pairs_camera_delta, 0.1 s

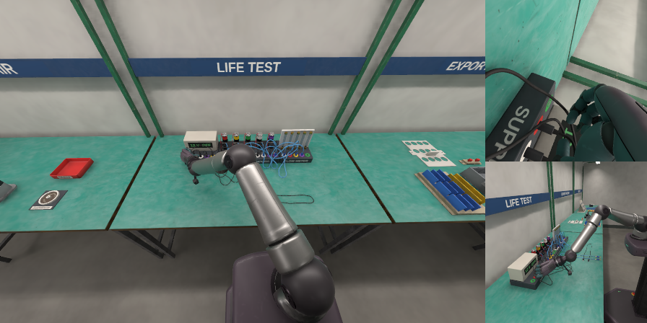R -301 -47 984, 16 -39 91, -99 -11 12, 12, tips 17 28 107, 17 66 108, 6 43 75, -10 40 66, -21 39 59. Base. Camera 783, 0 -67 -74

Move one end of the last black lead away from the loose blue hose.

position x=+1 y=+15 z=-46 rotation rx=+0.0 ry=+0.0 rz=+0.1 grip=-1 thumb thumb_x=+1 thumb_y=+0 thumb_z=+0 index index_x=+0 index_y=+0 index_z=+0 middle middle_x=+0 middle_y=+0 middle_z=+0 ring ring_x=+0 ring_y=+0 ring_z=-1 little little_x=+0 little_y=+0 little_z=+0 | base forward=+0 left=+0 turn_left=+0.0
